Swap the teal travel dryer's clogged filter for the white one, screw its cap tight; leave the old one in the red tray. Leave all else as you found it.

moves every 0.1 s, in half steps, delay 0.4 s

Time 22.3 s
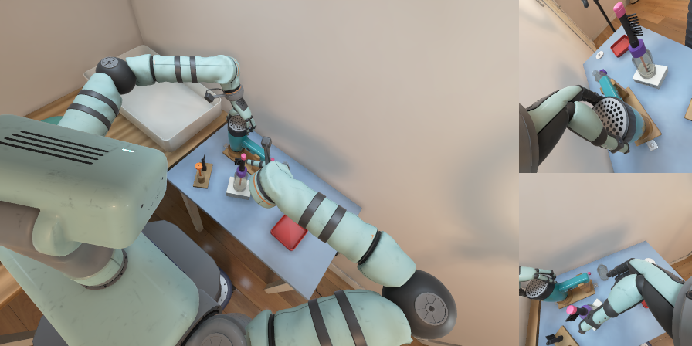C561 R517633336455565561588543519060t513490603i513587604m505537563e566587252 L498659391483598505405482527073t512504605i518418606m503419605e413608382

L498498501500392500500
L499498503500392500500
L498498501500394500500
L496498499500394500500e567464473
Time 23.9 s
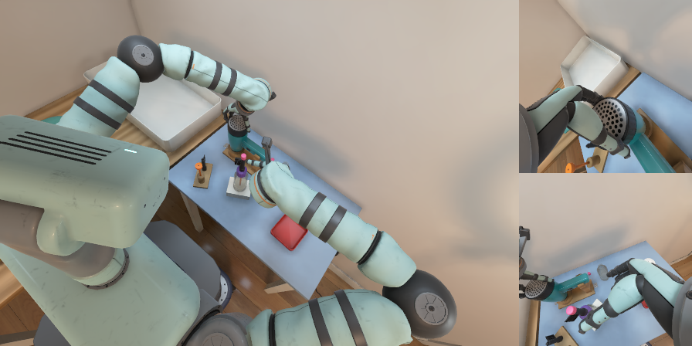C561 R518633336455565561588543519060t513490603i513587604m505537563e566587252 L498659392514598490578483439080t512508604i519415606m503416605e443584366

L496498499t499500500
Lt501500500
hold
Lt500499500
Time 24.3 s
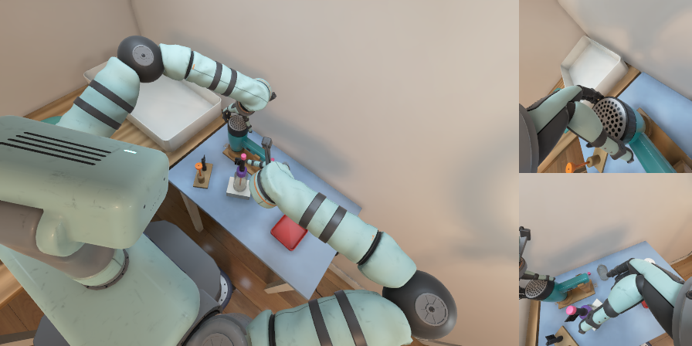C561 R518633336455565561588543519060t513490603i513587604m505537563e566587252 L498659392514599490578483439081t513515601i518406601m503407604e443584366

R498496501500498500500t500502501i500498501 Lt499500500
R504494511502488495500t500507501i500492501 L499500498500504500500
R510490522506476492500t500512501i500488501 L500504500500514500500
R514490527507472489500t500512501i500488500 L500502500500550500500
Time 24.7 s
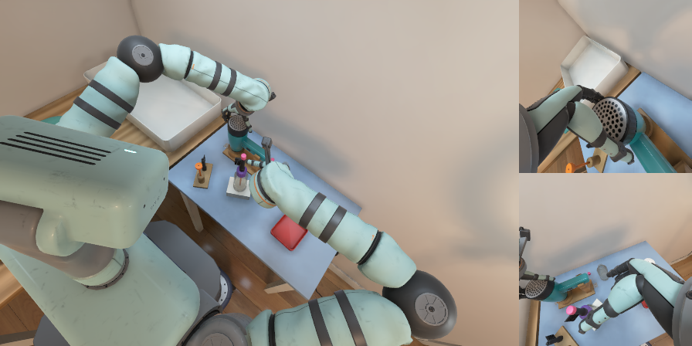C561 R518633336455565561588543519060t513490603i513587604m505537563e566587252 L498659392514598490578483439081t514514601i517407602m504407603e443584366

R514492529509470489500i500490500 L500500500500586500500
R512496528507468489500t500506499i500489500 L500496500500602500500
R512500528507468489500t500503498i500489500 L499496498499606498500
R512504530509470489500t500507499i500489500 L501498497499606498500
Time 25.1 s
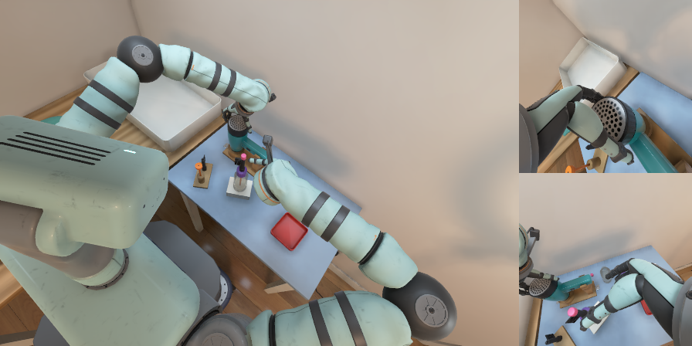C561 R519632340450566557587539531048t513497604i513577606m505537563e567589251 L498660392512599488571483432081t513515601i517407602m504407603e440584368

R512506530509470489500t500510500i500494500 L501498497500606500500
R514508527507470489500t500511500i500496500 L501498496498604501500
R514510527507470489500t500501500i500496499 L501498496497604499500
R512512528507468491500t500508499i501488497m500500498 L499496496499606498500e455536516
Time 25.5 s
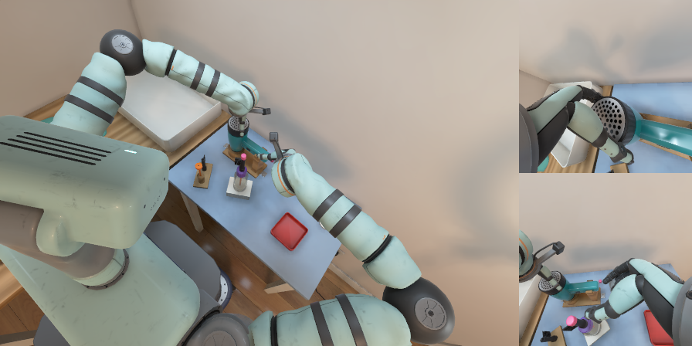C561 R522632346443567548580530553032t513506605i513564606m505537563e569592251 L499660392500598483502483402081t513515601i517407602m504407603e426589376

R511514526507468491500t500502500i499500500m501500500 L499496496499606498500
R510516524509470489500t500505500i500503501 L500498494497606499500
R510516524509470489500t500506499i500499500m500500501 L498498494498604501500t500497501i500502501m500502501
R510518522507470489500t500502500i500502500 L499498496500604500500t500494502i500505502m500504502
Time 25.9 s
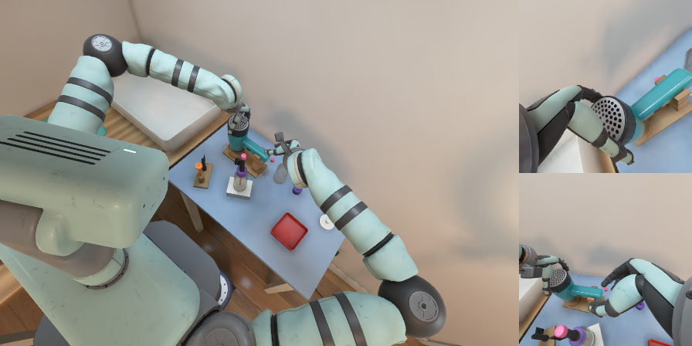C561 R525635352439570537567520572021t513514605i513558605m505537563e569596253 L499660392487598488430482431081t513515601i517407602m504407603e413597380

R512520521507470489500 L499498496500606500500i500505502m500504502
R509520520509468489500 L496498495500606500500i500504502m500504501
R508520518509468489500 L496498495500602500500m500504500
R506522517507472489500 L496498495500574500500t500499501m500505500
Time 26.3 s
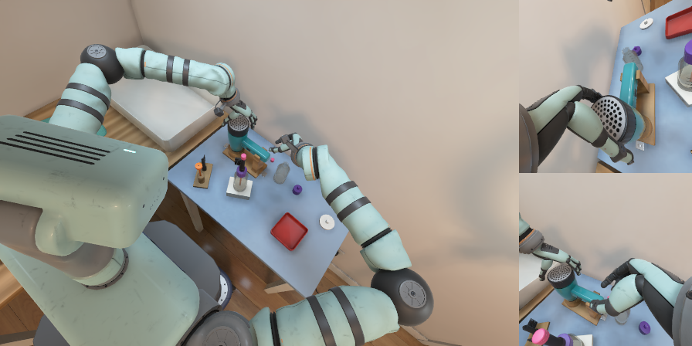C561 R528639358437573526549511587013t513520604i513556605m506537562e569601257 L498660391482598501402482503081t513513602i517408603m504408604e412606382

R505520515507474489500 L499496496500538500500t500504499i500498499m500506500
R501510508504482494500 L497496499500514500500m500506500
R498500501 Lm500506500
L497498497m500506500
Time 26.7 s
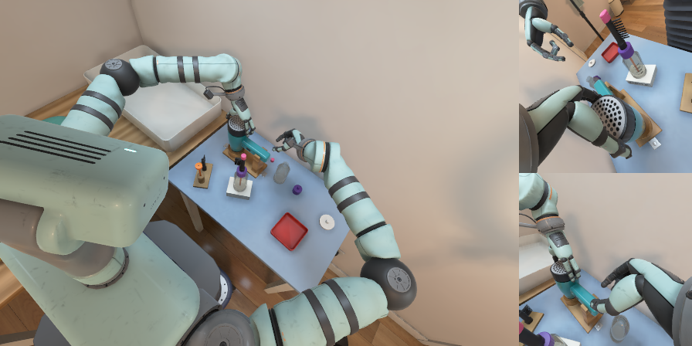C561 R530645363438577515527503596015t513520604i513558605m505537562e569608262 L498660391488598512431483571081t513509603i517412605m504413605e421613382

Lt500499500i501500500m500501500
L497498499500492500500t500486504i500507502m500503500
L498498501500480500500t500473505i500514503m500507500
L500498500500448500500t501464504i499519503m500512500
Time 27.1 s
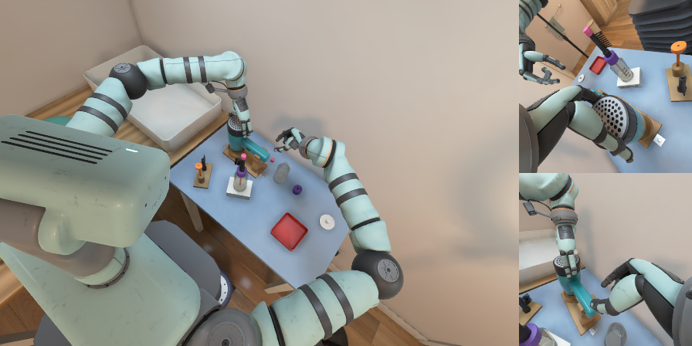C561 R531647364440579510517500599016t513519604i513559605m505537562e568611264 L498660391490599513439483578081t513513602i517413605m504419605e422614381

L500498500500412500500e460474506
L498498501500396500500t503466503
L499500503500392500500t504466503
L501500502499392498500
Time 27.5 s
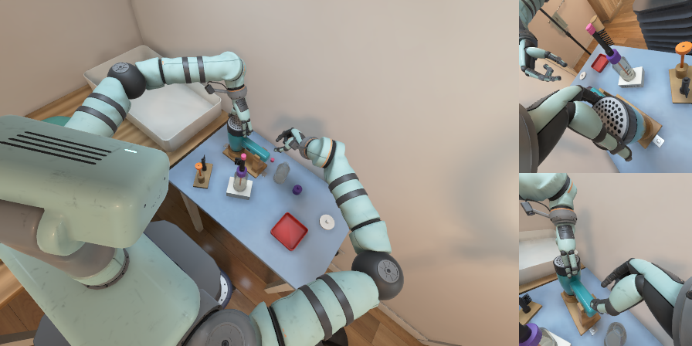C561 R531647364440579511517500599016t513519604i513559605m505537562e568611264 L498660391488598512430483569078t511509603i518417606m504421605e419613382

L499500503499390498500
L498500501500390500500
L498500501502392499500
L496500501502392499500
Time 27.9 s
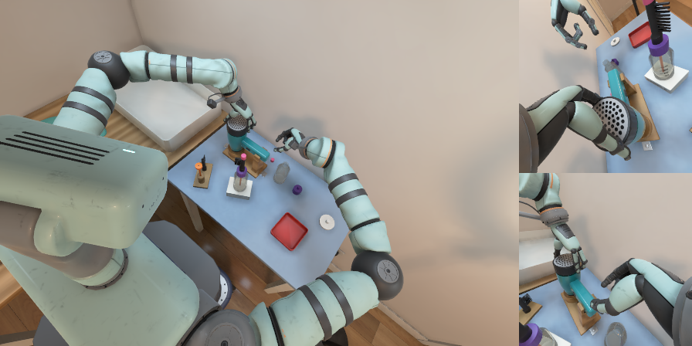C561 R531647364440579511517500599016t513519604i513559605m505537562e568611264 L499659391481598500402481500076t512509604i518419607m504422605e411603382

L496500501502390499500
L498500501502390499500e565460473
L497500499502392499500
L497500497503392501500
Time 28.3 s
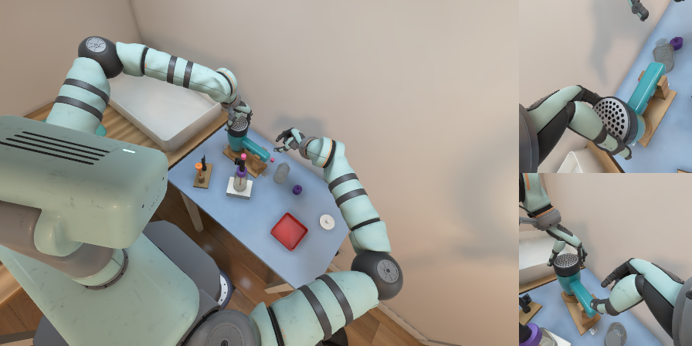C561 R531647364440579511517500599016t513519604i513559605m505537562e568611264 L499659392488598487433482428076t512509604i517419607m503422605e416593379

L497500497501390502500t505466503i499514502
L497500497503390501500
L498498494503396501500
L499488496503432501500
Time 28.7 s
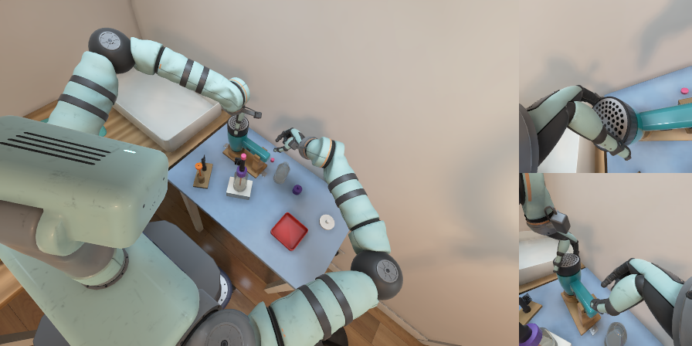C561 R531647364440579510517500599016t513519604i513559605m505537562e568611264 L498659392502598482508482402076t511509604i517419607m503422605e430585373

L499476498
L499478498
hold
L497496497500498500500
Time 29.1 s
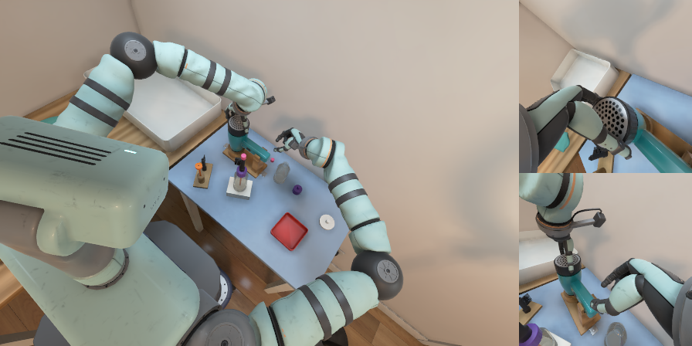C561 R531647364440579511517500599016t513519604i513559605m505537562e568611264 L498659392514598488574482436075t513508604i517419607m503422605e442583366

Lt500468502m500511499
hold
hold
hold
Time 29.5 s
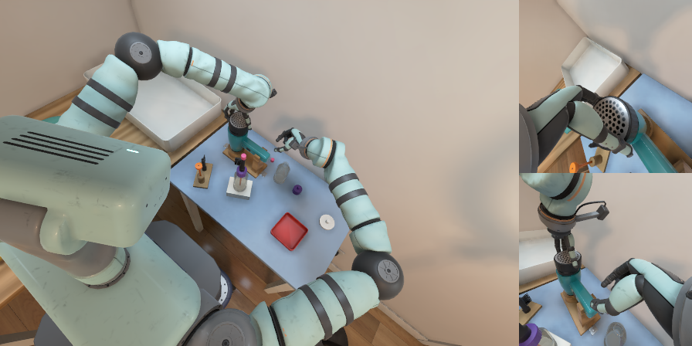C561 R531647364440579511517500598016t513519604i513559605m505537562e568611264 L498656392514598489577483439075t515508604i517419607m503422605e443582365

R497496497 Lt499468503
R495494498
Lt498468503
hold
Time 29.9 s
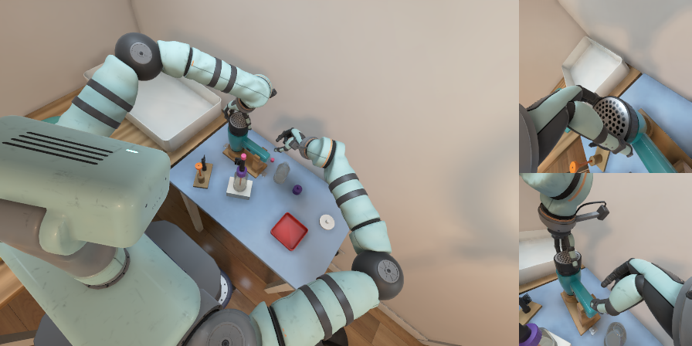C561 R531647364440579511517500599016t513519604i513559605m505537562e568611264 L498656392514598489578482440075t515508604i517419607m503422605e443582365

hold
R483498512 L494478500
R466498529 L489462504
R448498545 L469462515
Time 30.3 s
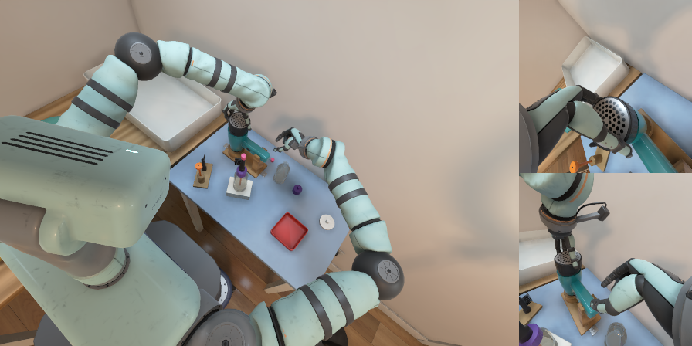C561 R531647364440579511517500599016t513519604i513559605m505537562e568611264 L498656392514598489578482440075t513508604i517419607m503422605e443582365

R435498558e460494569 L446468527
R427498565501500497500 L430474537
R427498565 L423482539
R430500562500500500500 L426486538
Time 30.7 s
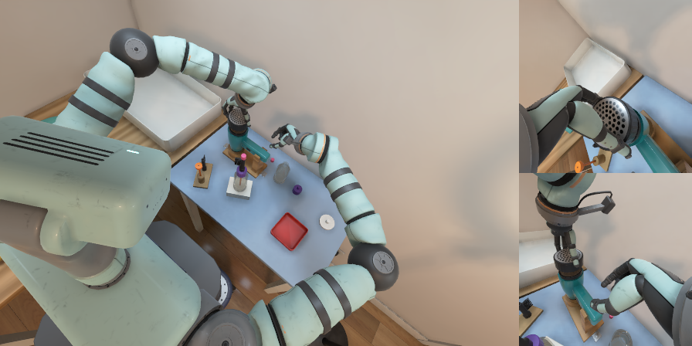C561 R525647370440579510517500599016t513519604i513559605m505537562e565611271 L495650394514598489578482440075t513508604i517419607m503422605e439578365

R439500555 L435486533
R459510535 L451488523t499468503m502511500
R480518515 L469490513
R493510505 L487492505
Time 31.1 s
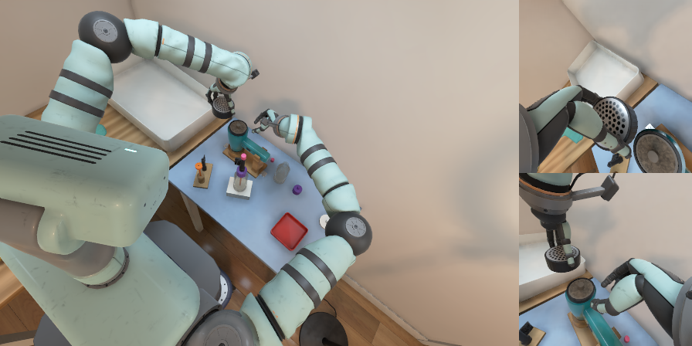C561 R509647385440579509516501599016t513519604i513559605m505537562e553610287 L480647403514598489578482440075t513508604i517419607m503422605e425575369

R499500498 L497494499501500502500
hold
hold
Lt502469503i499513502m500512499
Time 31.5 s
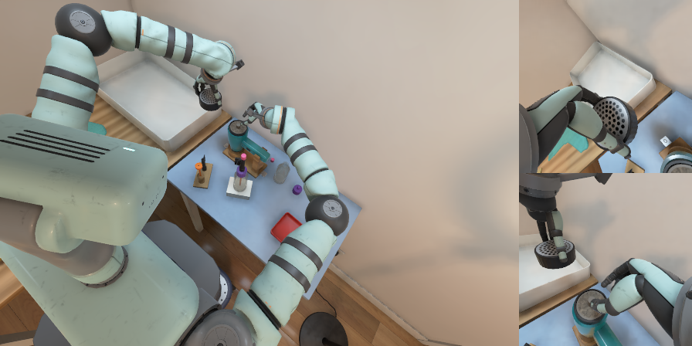C561 R503650391440579510516500599016t513519604i513559605m505537562e547612292 L472645407514598489578482440075t511508604i517419607m504421606e418575370

hold
R500496494 L501496496
hold
hold
R501496496 L501496496
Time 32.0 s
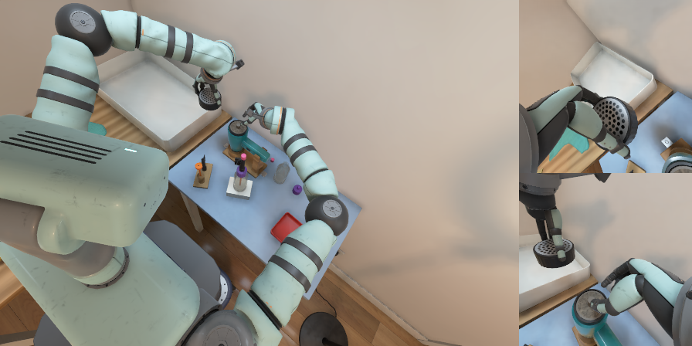C561 R503650391440579510517500599016t513519604i513559605m505537562e547612292 L472645407514598489578483440075t511508604i517419607m504421606e418574370

hold
hold
R491516499
R483534500t500502500i500498500
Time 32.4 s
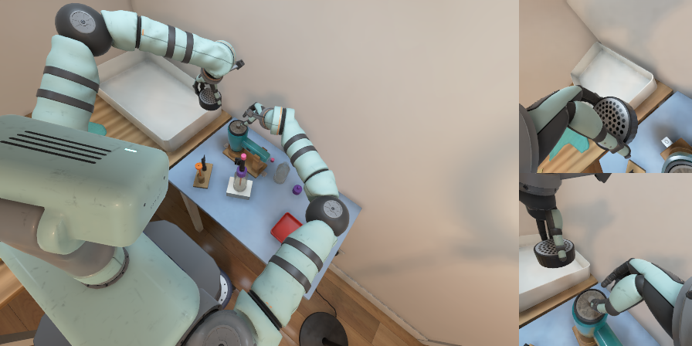C561 R503650391440579510517500599016t513519604i513559605m505537562e548612292 L472645406513598489578483440075t512508604i517419607m504421606e418574370

R481538500t500505500i500496500 Lt503469503
R485534499i500496500
R491518499t500504500i500496500
Rt500504500i500496500
Rt500504500i500496500
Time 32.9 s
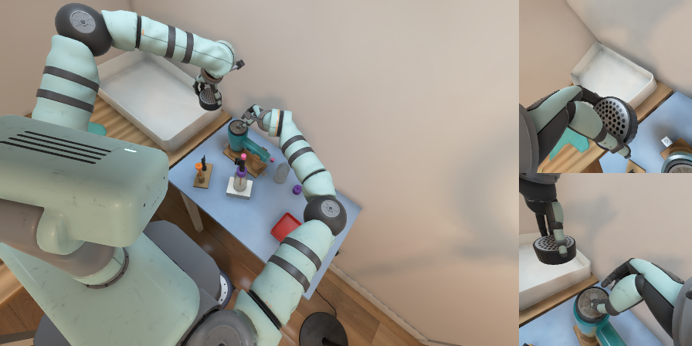C561 R501655391440579510517500599014t513520604i513558605m505537562e546615294 L472645406513598489578483440075t512508604i517419607m504421606e418574370

Rt499504500i500495500
Rt499504500i500495500
Rt500502499i500497499 Lt500469503
Rt501508497i501493497m500500498
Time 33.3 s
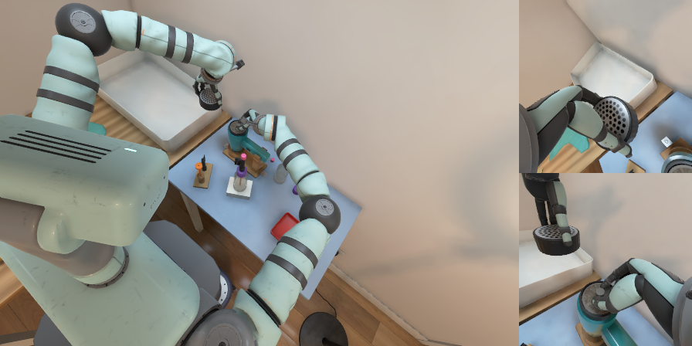C561 R499659392440579510517500599007t513526604i513553605m505537562e545617294 L472645407514598489578483440075t514508604i517419607m504422606e418574370

Rt501513495i502488495m500500497
R499490496
R499482496t501513496i502488496m500500497
R501472496m500500497
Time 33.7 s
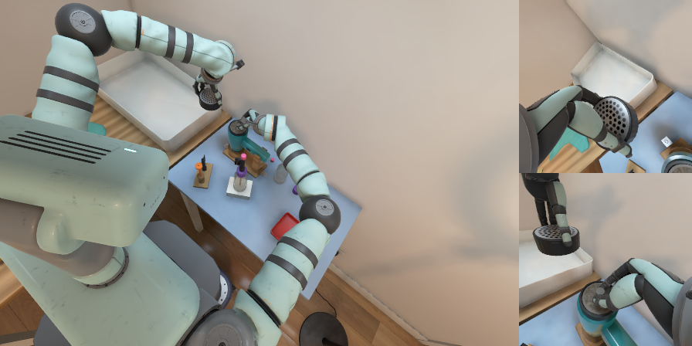C561 R499659392440579510517500599004t513527605i513551606m505537562e545617294 L472645406514598489578483440075t514508604i517419607m504422606e418574370

R501468496
R499478496m500500497
Lt499470503
hold
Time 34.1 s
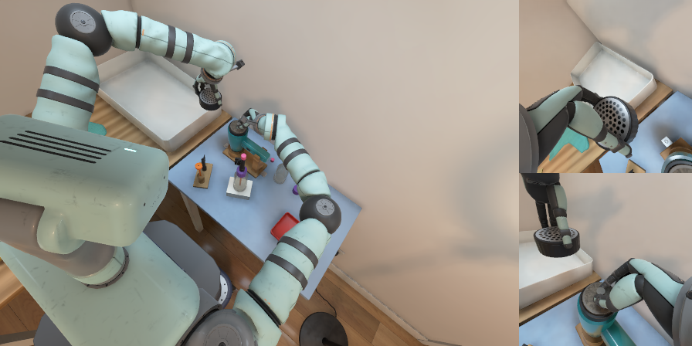C561 R499657392440579510517500599003t513528604i513550605m505537559e546615294 L472645407513598489578483440075t514508604i517419607m504422606e418574370

Rt502512496m500500498
R502496495
R520486491
R540474486500504500500m500501498
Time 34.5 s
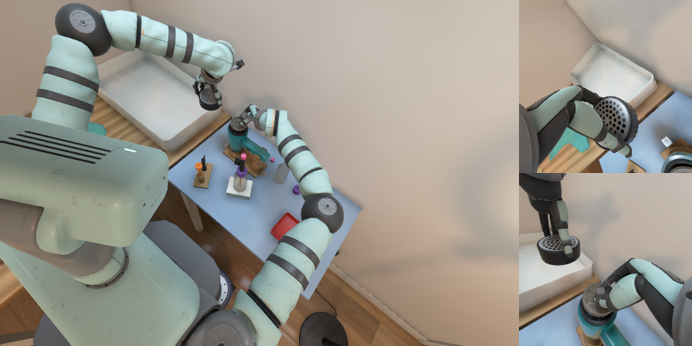C561 R499654392440579510517500599003t513528604i513550605m505537556e546614294 L472645406514598489578483440075t513508604i517419607m504422606e418574370

R561464481500506500500
R578456475500506500500
R585456471502506499500
R587460464502508499500
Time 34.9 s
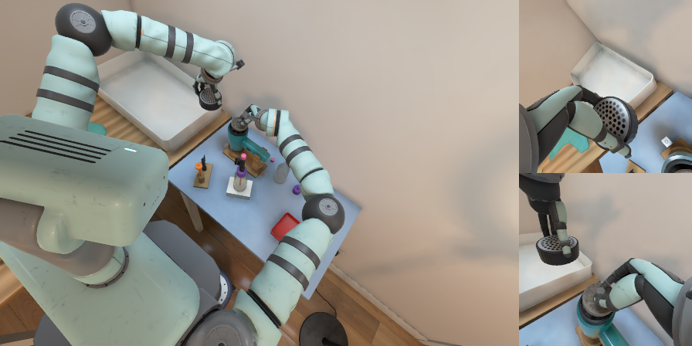C561 R503652391440579510517500599003t513528604i513550605m505537554e548612292 L472645407514598489578483440075t513508604i517419607m504421606e418574370

R586470454500508500500
R582482444498508501500
R579494435500508500500
R572504426500508500500
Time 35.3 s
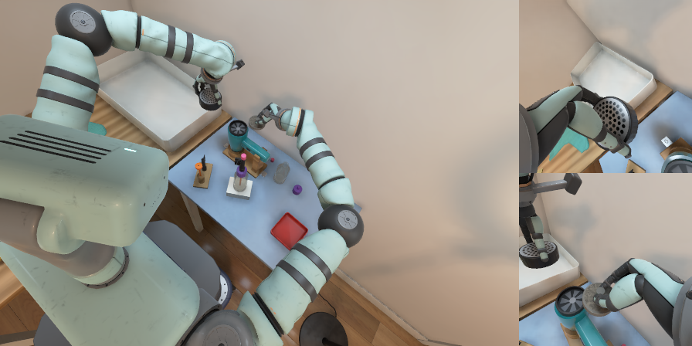C561 R520644386441579514522499597003t513528604i513550605m505538553e557609282 L472645406514598489578483440075t513508604i517419607m504421606e418574370

R564516421498508501500
R557524419498508501500
R548532418500506500500
R540540414500506500500e519506421
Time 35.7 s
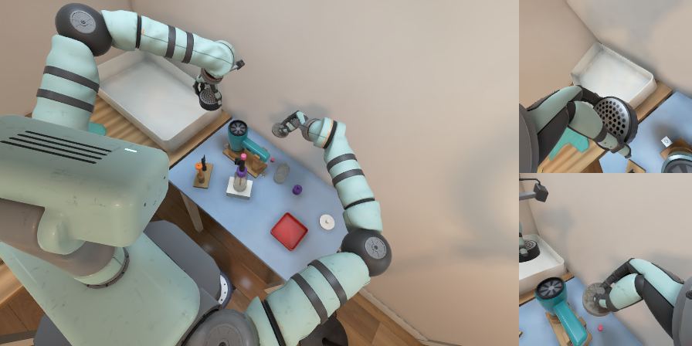C561 R538641373442579518529499596003t513528604i513550605m505538553e567608267 L472645406514598489578483440075t513508604i517419607m504421606e418574370

R532546415500508500500e514504423
R524550416497508499500e509512423
R516556418498506501500e506518430
R509560421500506500500
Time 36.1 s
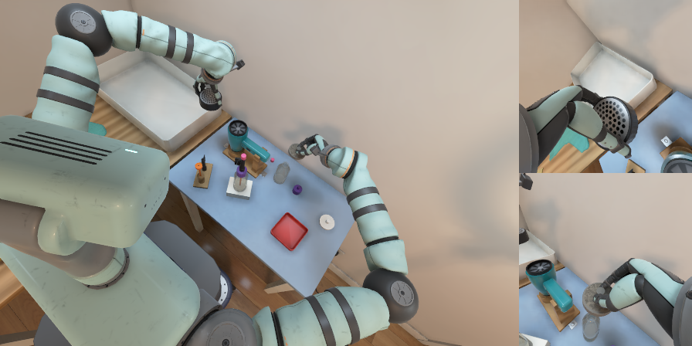C561 R551648356443579522535499594003t513528604i513550605m505538553e573610248 L472645406513599489578483440075t513508604i517419607m504421606e418574370

R500564422500508500500
R493566424498508501500
R485570427498506501500
R481570433500506500500
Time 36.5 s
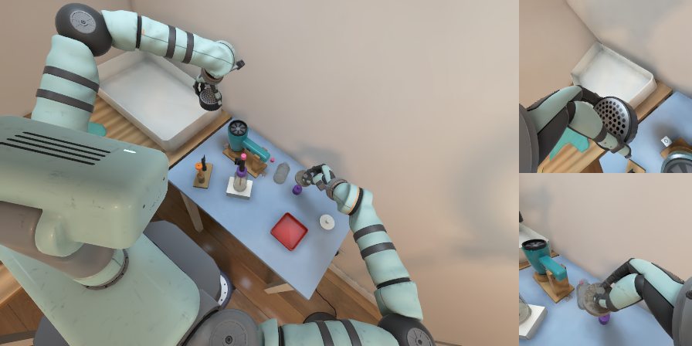C561 R556660337444579525540499591003t513528604i513550605m505538553e574612230 L472645406513599489578483440075t513508604i517419607m504421606e418575370

R480566435500506500500
R481560439498506501500
R484548453
R487532469500504500500
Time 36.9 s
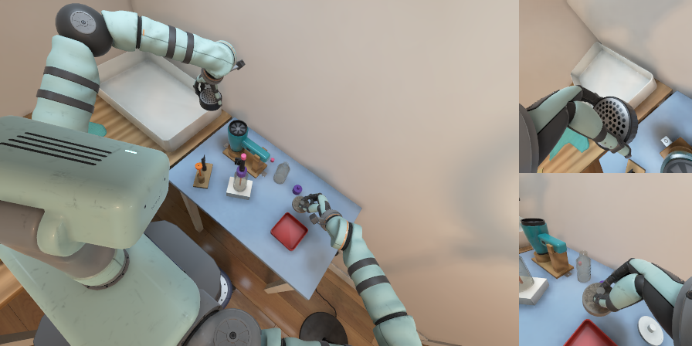C561 R555676321446579528546500589003t513528604i513550605m505538553e573614218 L472645406513599489578483440075t513508604i517419607m504421606e418574370

R493514486
R496502495
hold
Lt501471503i499512502m500512500
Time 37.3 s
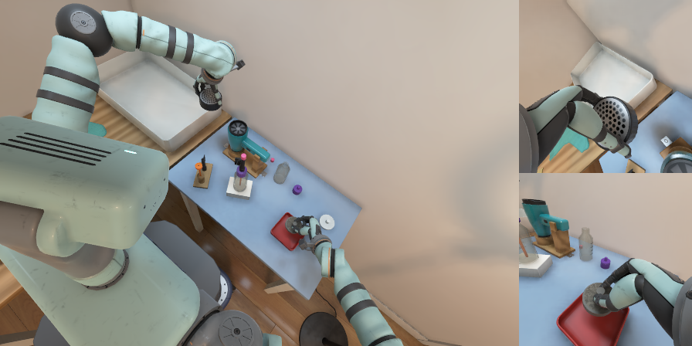C561 R552689309447579530549500587003t513528604i513550605m505538553e571620211 L472645406513599489578483440075t513508604i517419607m504421606e418575370

hold
hold
R496496501
R494498502
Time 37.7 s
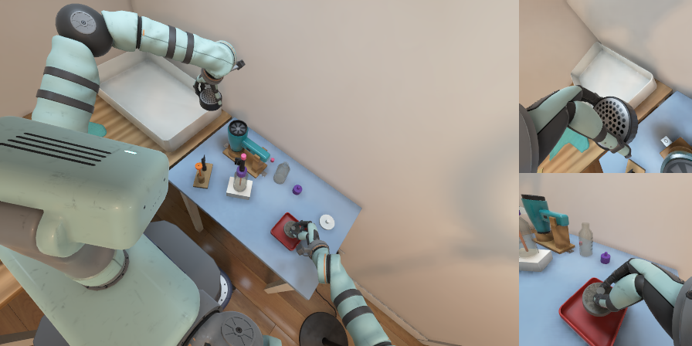C561 R552690308447579531550500587003t513528604i513550605m505538553e571620210 L472645406513599489578483440075t513508604i517419607m504421606e418575370

hold
hold
hold
R497510499
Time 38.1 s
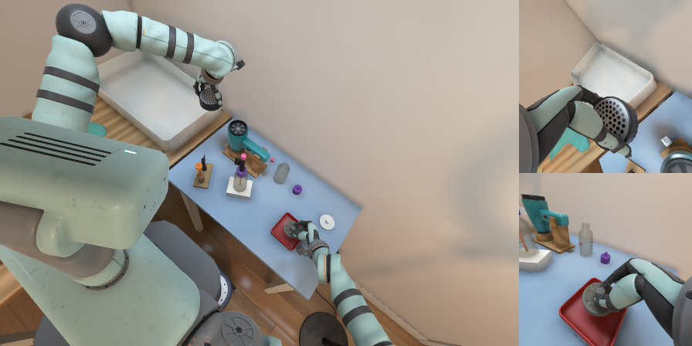C561 R551690308447579530550500587003t513528604i513550605m505538553e571620210 L472645406513599489578483440075t513508604i517419607m503422606e418575370

R497526497
R497530497
R497528497
R496522499
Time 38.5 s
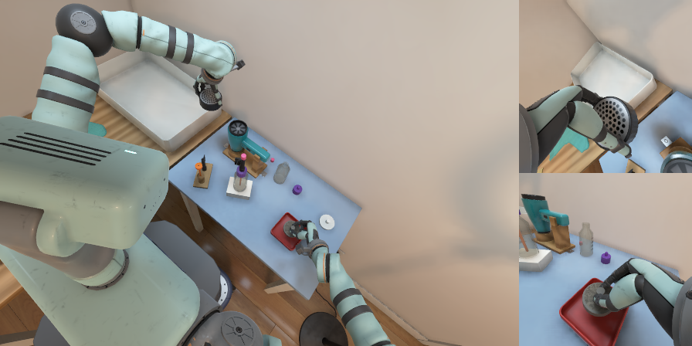C561 R551691308447579530550500587003t513528604i513550605m505538553e571621211 L472645406513599489578483440075t513508604i517419607m503422606e418575370

R497514499t501509498i502490497
R497506499t500503499i500497499
Rt500499500i500501500
Rt500499500
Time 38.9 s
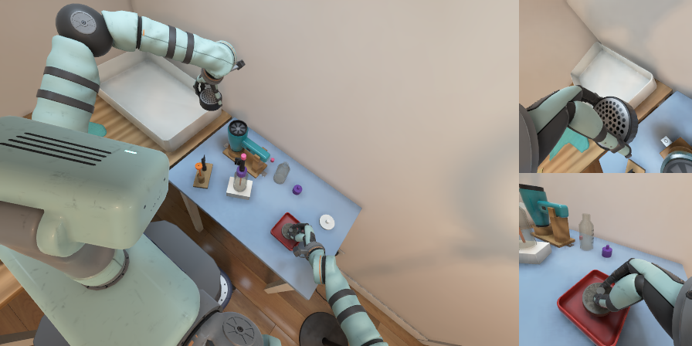C561 R551698308447579530550500587003t513528604i513550605m505538553e570627211 L472645406513599489578483440075t513508604i517419607m503422606e418575370

Rt500498500i500502500
Rt500498500i500502500
Rt500494500i499506500m500500501
Ri500506500m500501503
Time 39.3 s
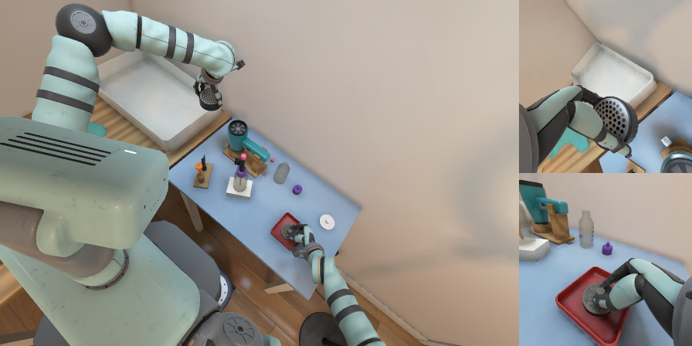C561 R551699308447579530550500587006t513527604i513552605m505538553e570628211 L472645406513599489578483440075t513508604i517419607m503422606e418575370

Rm500500504
Ri500502500m500498506
Rt500499500m500498506 Lt499471503
Rt500499500m500499505
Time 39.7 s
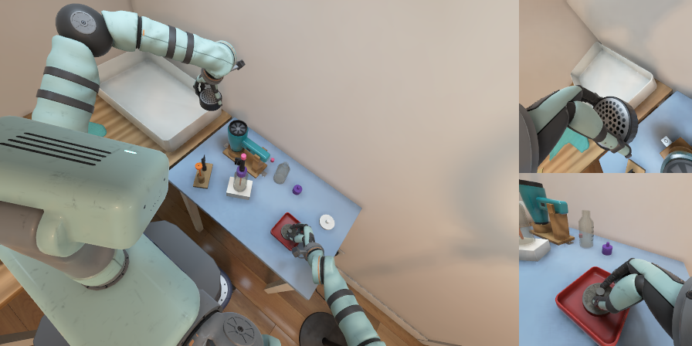C561 R551699308447579530550500587013t513522604i513557605m505538554e570628211 L472645406513599489578483440075t513508604i517419607m503422606e418575370

Rm500500503
hold
hold
R502478499
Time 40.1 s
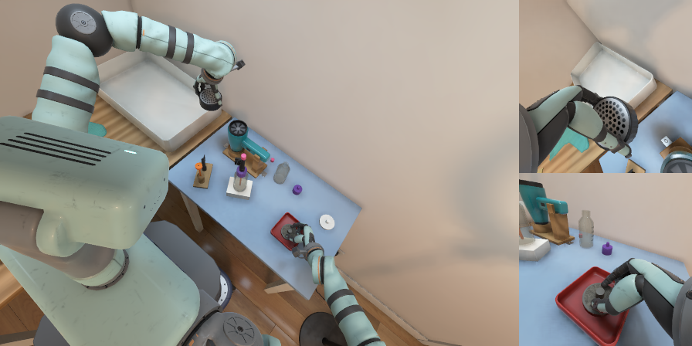C561 R551699308447579530550500587015t513520604i513559605m505536561e570628211 L472645406513599489578483440075t513508604i517419607m503421606e418575370

R511462502499502498500
R534462507499510498500
R558470509499520498500
R574478512499526498500
R586484515497528499500
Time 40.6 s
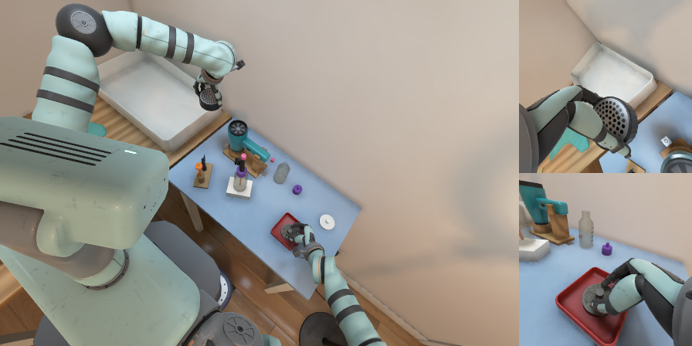C561 R552696308447579531550500586015t513520604i513559605m505536562e571624211 L472645406513599489578483440075t512508604i517419607m503421606e418575370

R590486515497528497500
R587486514499528496500
R581486514499526496500
R572490513499524496500
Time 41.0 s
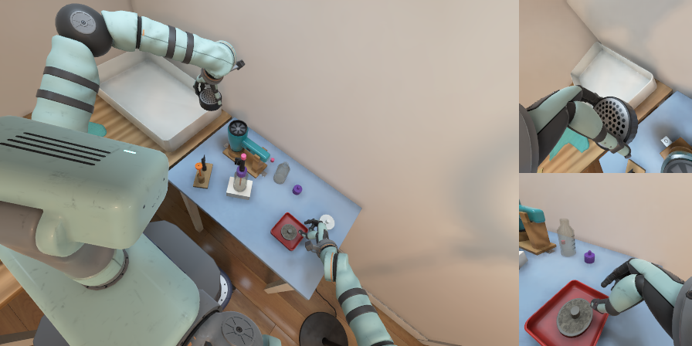C561 R566691311453580537563500578015t513520604i513559605m505536562e571622211 L472645406513599489578483440075t512508604i517419607m503421606e418575370

R549502508499520496500
R527514504499516498500
R509512501
hold
